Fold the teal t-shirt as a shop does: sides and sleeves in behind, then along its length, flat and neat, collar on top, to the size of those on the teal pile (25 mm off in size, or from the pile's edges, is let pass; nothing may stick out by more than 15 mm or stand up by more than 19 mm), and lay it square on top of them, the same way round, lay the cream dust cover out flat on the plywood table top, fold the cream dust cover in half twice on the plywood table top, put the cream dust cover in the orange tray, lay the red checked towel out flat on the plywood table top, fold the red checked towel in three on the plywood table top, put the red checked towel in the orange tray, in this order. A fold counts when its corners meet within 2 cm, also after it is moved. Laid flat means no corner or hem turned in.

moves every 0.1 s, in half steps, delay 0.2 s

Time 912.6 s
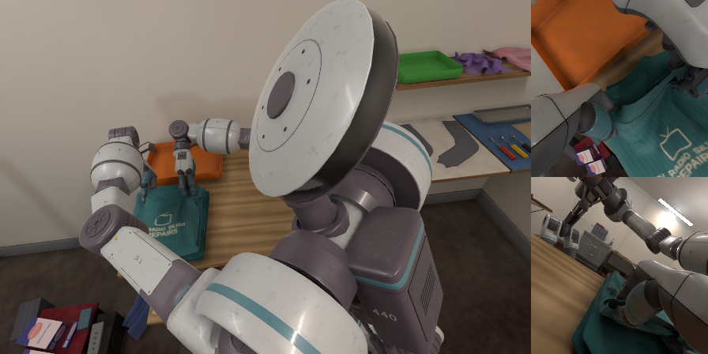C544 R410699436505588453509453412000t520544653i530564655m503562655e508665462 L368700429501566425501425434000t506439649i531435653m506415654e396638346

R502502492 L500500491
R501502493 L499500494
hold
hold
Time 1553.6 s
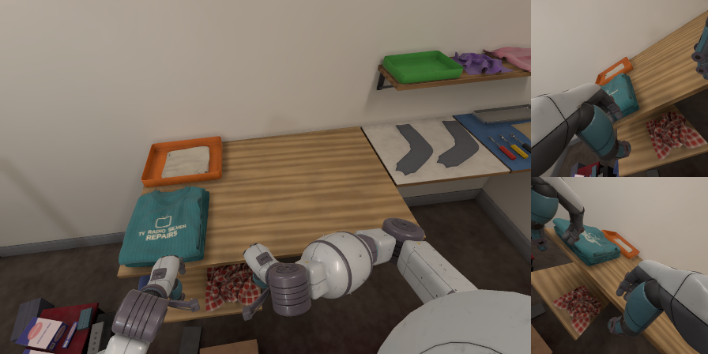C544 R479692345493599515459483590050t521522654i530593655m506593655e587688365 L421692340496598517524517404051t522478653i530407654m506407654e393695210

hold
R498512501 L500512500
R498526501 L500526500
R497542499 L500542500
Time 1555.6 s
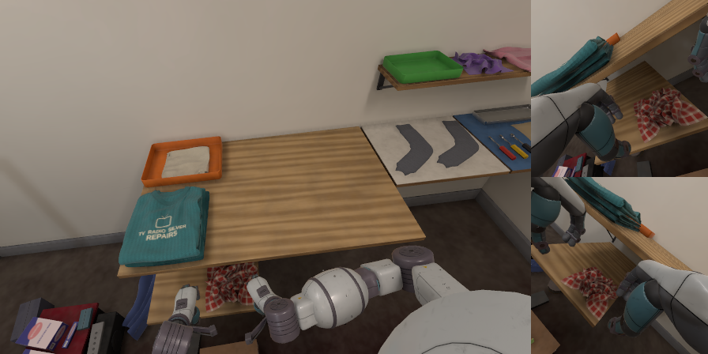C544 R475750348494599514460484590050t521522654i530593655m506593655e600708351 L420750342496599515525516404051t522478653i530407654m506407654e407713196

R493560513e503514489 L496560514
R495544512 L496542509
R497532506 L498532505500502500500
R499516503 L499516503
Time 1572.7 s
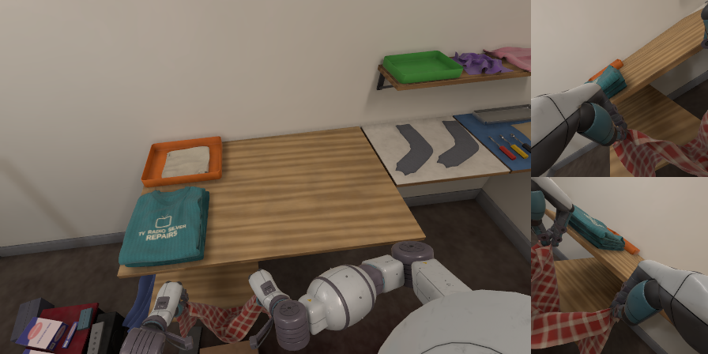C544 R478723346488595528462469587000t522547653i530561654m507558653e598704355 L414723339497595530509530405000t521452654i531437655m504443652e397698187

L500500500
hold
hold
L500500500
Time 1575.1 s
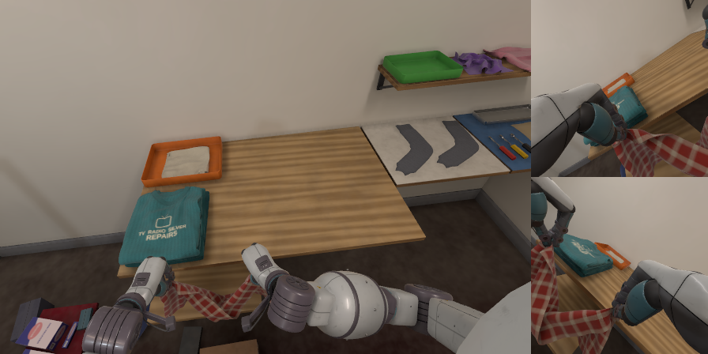C544 R477685346487595530462468587000t522547653i530561654m507558653e594701317 L414685340496595532509532406000t521452654i531437655m504443652e400667188

R499474498e498480435 L500476500499500498500e514460497
R501490497500502500500e496494431 L501492497e511476496
R503502498e492510445 L501504497497500499500e508494498
Re494514469
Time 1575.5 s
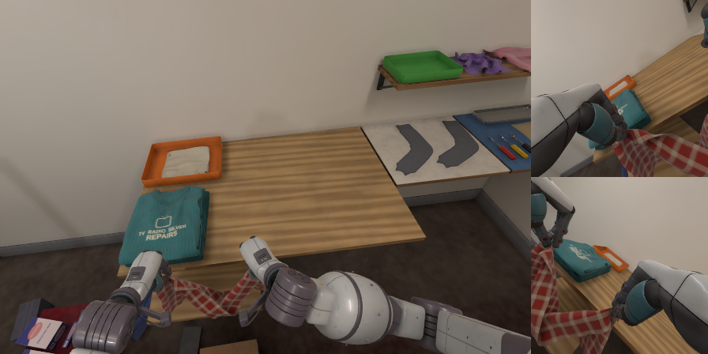C544 R477679346487595529462468587000t522547653i530561654m507558653e593697304 L414679340497595531509531406000t521452654i531437655m504443652e403659187

hold
hold
R500498500 L500498500
hold
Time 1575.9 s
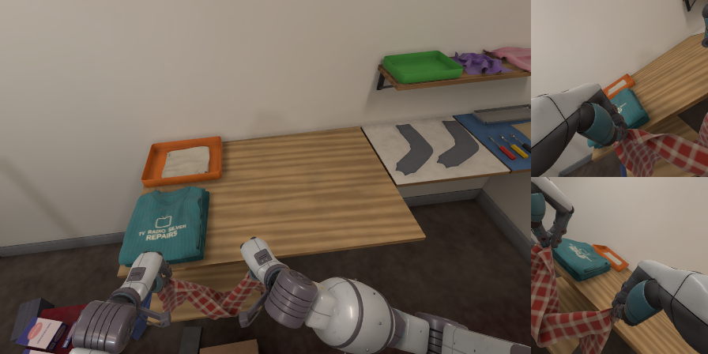C544 R478680346488595529462468587000t522547653i530561654m507558653e592699300 L414680339497595530509530405000t521452654i531437655m504443652e403660187

hold
hold
hold
hold
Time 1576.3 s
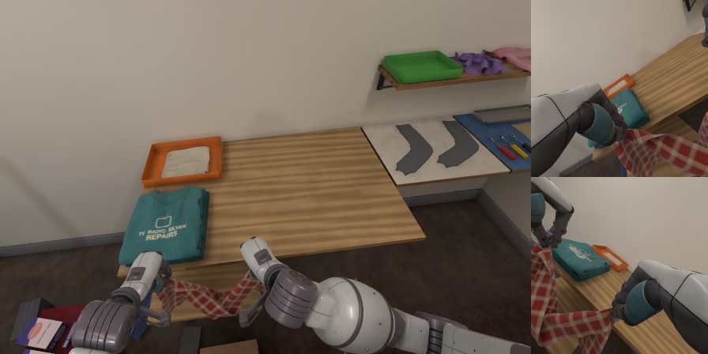C544 R478680346488595529462468587000t522547653i530561654m507558653e592699300 L414680339497595530509530405000t521452654i531437655m504443652e403660187

hold
hold
hold
hold
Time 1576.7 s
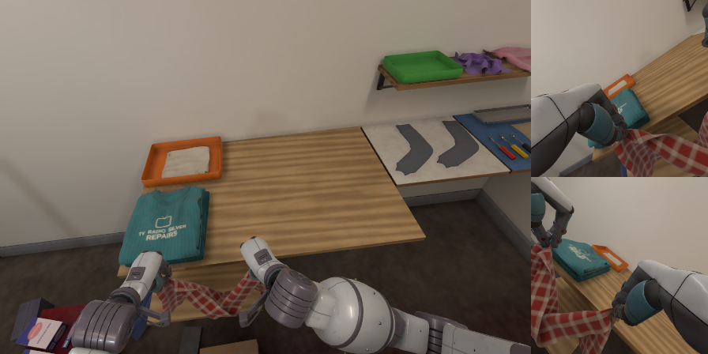C544 R478680346488595529462468587000t522547653i530561654m507558653e592699300 L414680339497595530509530405000t521452654i531437655m504443652e403660187

hold
hold
hold
hold
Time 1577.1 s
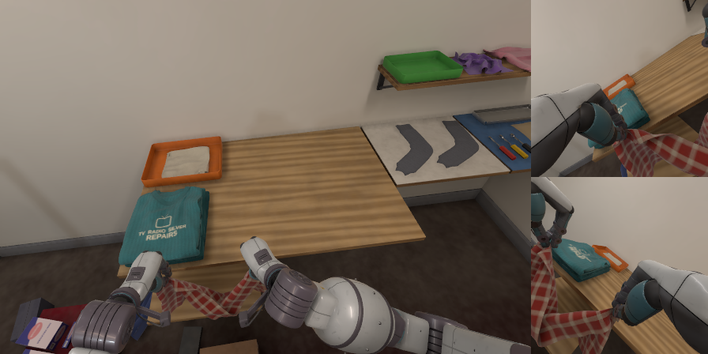C544 R478680346488595529462468587000t522547653i530561654m507558653e592699300 L414680339497595530509530405000t521452654i531437655m504443652e403660187

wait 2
R507492501 L504490500
R514482501500498500500 L507482501502498499500
R525470504 L513470502503498501500
R533462506 L517462502503496501500
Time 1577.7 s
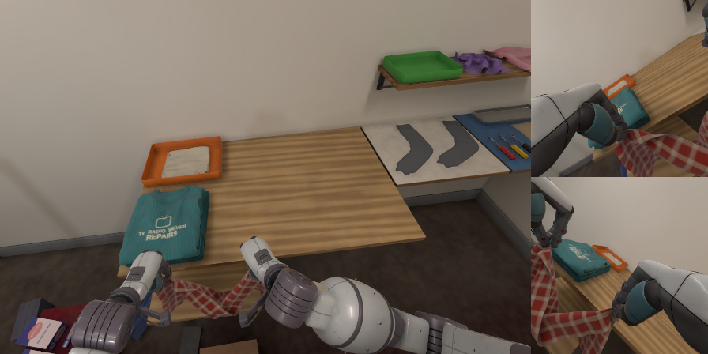C544 R479679346488595529462468587000t522547653i530561654m507558653e593699301 L415679339497595530509530405000t521452654i531437655m504443652e403659187

R541454507 L522454502504496500500
R546450509503498501500 L523450503504496500500
R548448512e523486528 L524450505504496500500
R546450513e521484529 L526450506504496503500
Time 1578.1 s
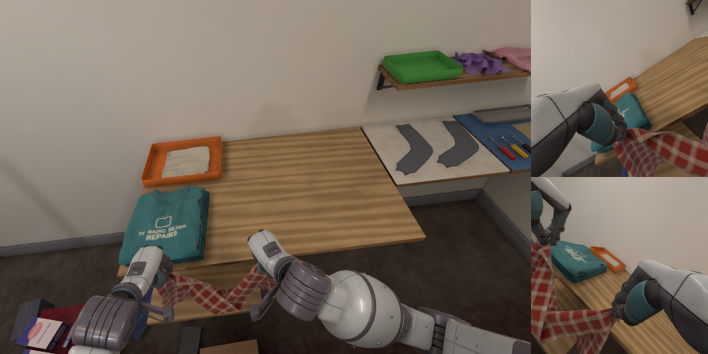C544 R486671347487595529461468587000t522547653i530561654m507558653e596697304 L418671340496594533512533406000t521452654i531437655m504443652e403660189

R543452515500498500500 L525452507504496503500
R541454516 L525454507504496500500
R540458514502498499500 L524458505504496500500
R539460517503498501500 L524460505504496500500
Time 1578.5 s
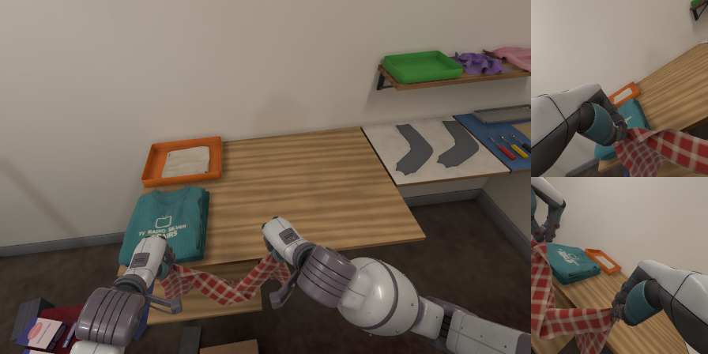C544 R495661350486594530460467585000t522547653i530561654m507558653e600694309 L423660341494593535514536408000t521452654i531437655m504443652e403661194

R540460521500496500500 L523460508503496501500
R540462526500494500500 L524462510503496501500
R540460535500492500500 L522460511503496501500
R541462544500492500500 L522462511503494501500
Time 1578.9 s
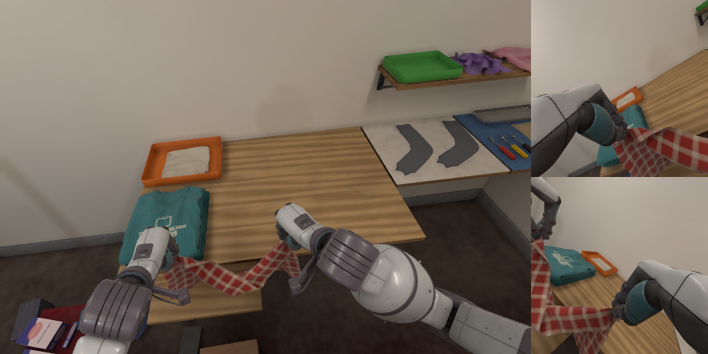C544 R503652353485594530458466584000t522547653i530561654m507558653e604691313 L428652343494593537517538409000t521452654i531437655m504443652e404662200

R540460551500492500500 L523462512503494501500
R539464556500492500500e537470534 L524464514503494501500
R534466561500492500500 L522466515503496501500
R531470563500492500500 L522468515503496501500
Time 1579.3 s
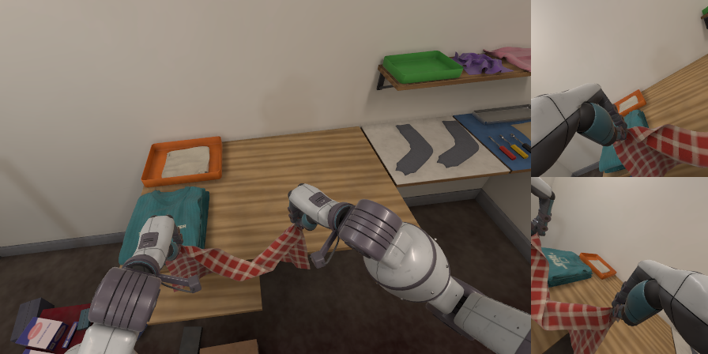C544 R511644362483594529453466582000t521547653i530561654m507558653e611686320 L432645345492592539520540410000t521452654i531437655m504443652e405663208

R525472564502492499500 L522472515503494501500
R519478563500492500500 L522478515503494501500
R512484562500492500500 L523484517503494501500
R506490561501492502500 L521490518
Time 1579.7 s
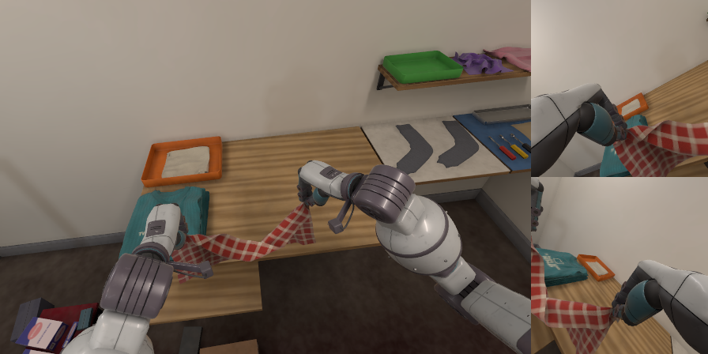C544 R517639375482594528448466579000t521547653i530561654m507558653e616681325 L437638348490591540523541412000t521452654i531437655m504443652e407664217

R500494557503492501500 L521496518501496502500
R496496558500492500500 L521496518501496502500
R494496558500492500500 L522498520501494502500
R494498558501492502500 L522498522500494500500
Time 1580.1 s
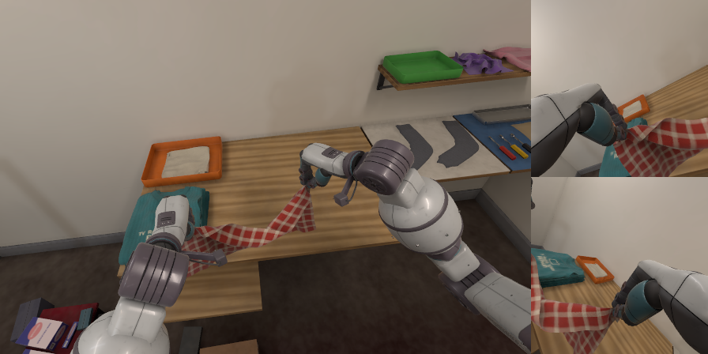C544 R518637387480594527444466575000t521547653i530560654m507558653e618677329 L441637352488591541525542413000t522452654i531437655m504443652e409665224

R496500558501492502500 L522500522
R495498560501492502500 L522498522500496500500
R495498560502492499500 L522498522500496500500t505458480e512500534
R493500561502492499500 L520498523500494500500e513500536
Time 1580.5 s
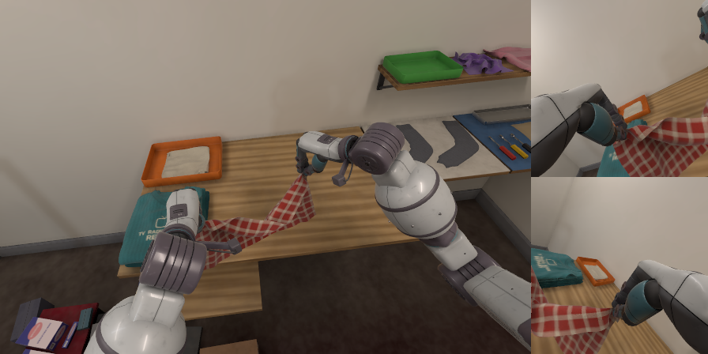C544 R517636399478594526440466572000t521547653i530560654m507558653e617674333 L445636356487591540528542414000t522452654i531437655m504443652e413666232

R494498563501492502500 L519498526
R494498563501492502500 L522500527502496499500
R495498565500492500500 L522498527502494499500
R493498566500492500500 L522498527
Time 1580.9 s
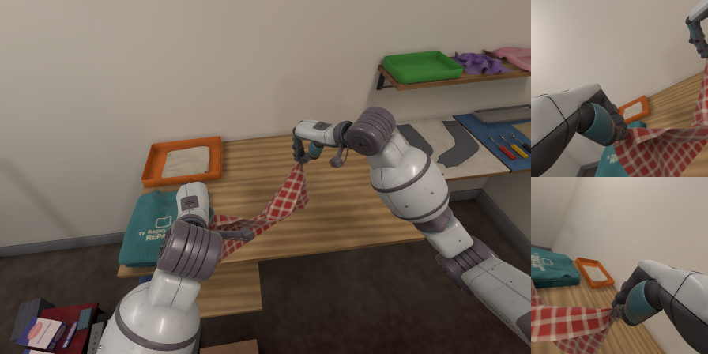C544 R515636412477594524436466569000t521547653i530560654m507558653e616670337 L450636361486591540531542415000t522452654i531436655m504443652e416667239

R493498566501492502500 L520500528501496502500
R493498566503492501500 L518500529501496502500
R492498567503492501500 L521498529500494500500
R493498568500492500500 L522498531
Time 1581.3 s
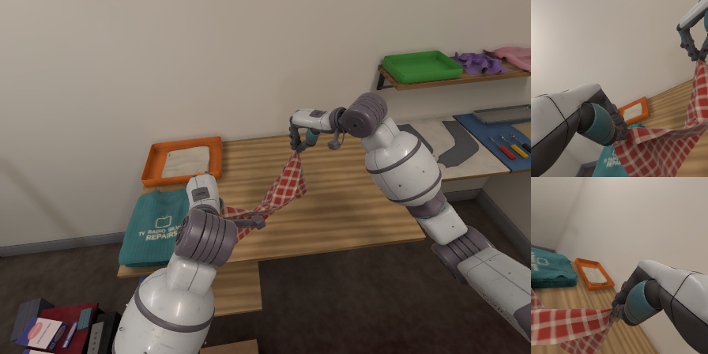C544 R513636425475594523432466565000t521547653i530560654m507559653e613665342 L454636367484590540533543416000t522452654i531436655m504443652e420667246

R491500569500492500500 L520498532500496500500
R492498571501492502500 L520502532500496500500e517494534
R489500570501492502500 L520498532500494500500
R492498571502492499500 L519498533
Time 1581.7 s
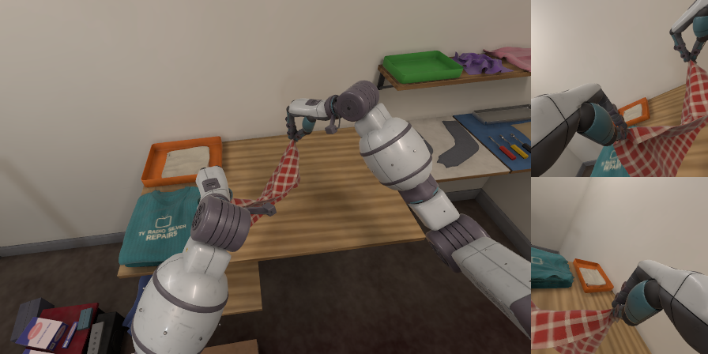C544 R512636439474594521428467560000t521547653i530560654m507559653e608658348 L458636373483591539536542417000t522452654i531436655m504443652e425667254

R490498572502492499500 L521498534500496500500
R489498575503494501500 L520500535503496501500
R489498575501494502500 L521498537503494501500
R488498573501492502500 L520502535
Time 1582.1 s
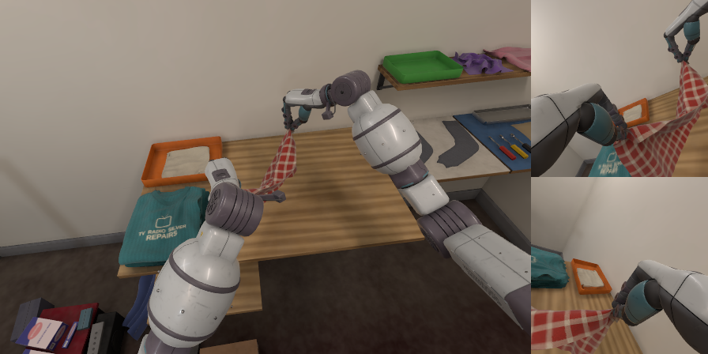C544 R509636453473594520424467556000t521547653i530560654m507559653e602650354 L462635380482591538539542418000t522452654i531436655m504443652e429666261

R488498569502492499500 L519500533500496500500
R490500560502494499500 L514500529500496500500
R491498546 L511498524
R494498531502498499500 L509500516
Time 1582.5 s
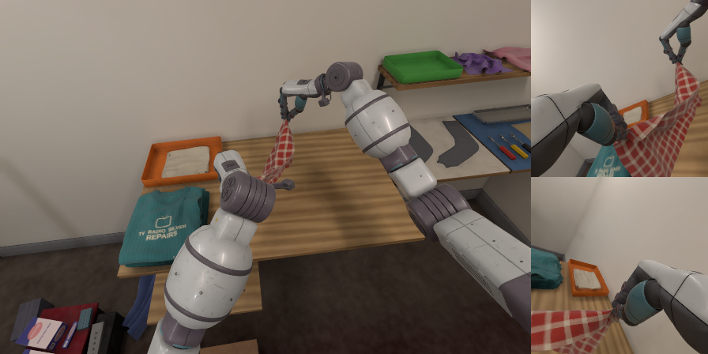C544 R507636468472594518421466552000t520547653i530560654m507559653e594640359 L466636387481590538541543419000t522452654i531436655m504443652e434665268

R497498515 L504500507
R498498505
hold
R500500500501500502500
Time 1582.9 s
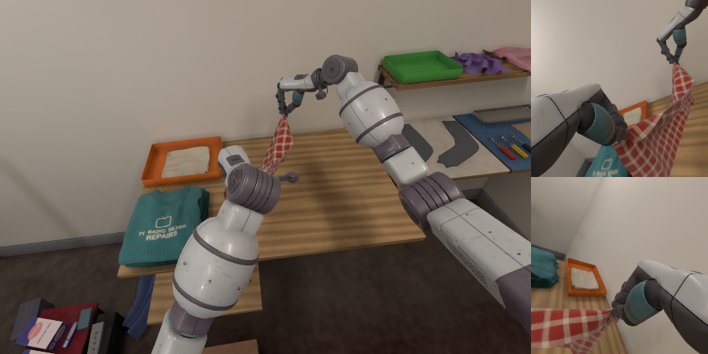C544 R505635473472594518420466550000t520547653i530560654m507559653e591636361 L467635390480590538542543420000t522452654i531436655m504443652e435664270

L500500500500498500500
hold
hold
hold
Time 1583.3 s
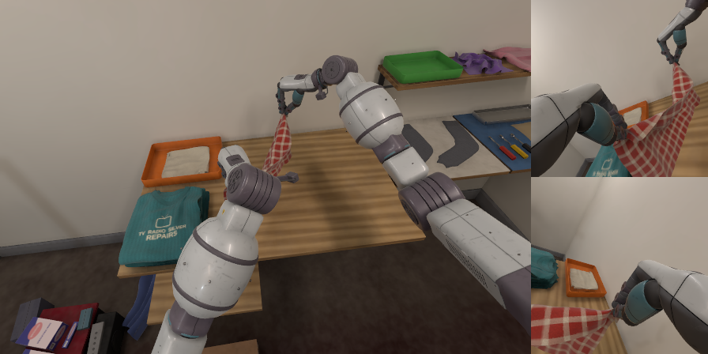C544 R505635473471594519421466550000t520547653i530560654m507559653e591636361 L467635390480590538542543420000t522452654i531436655m504443652e436664270

hold
hold
hold
hold
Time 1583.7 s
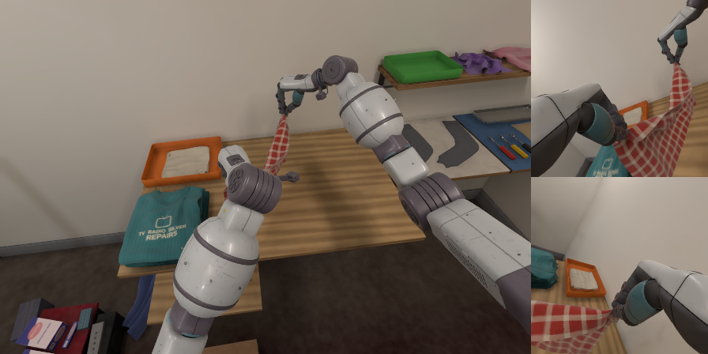C544 R505635473471594519421466550000t520547653i530560654m507559653e591636361 L467635390480590538542543420000t522452654i531436655m504443652e436664270

hold
hold
hold
hold
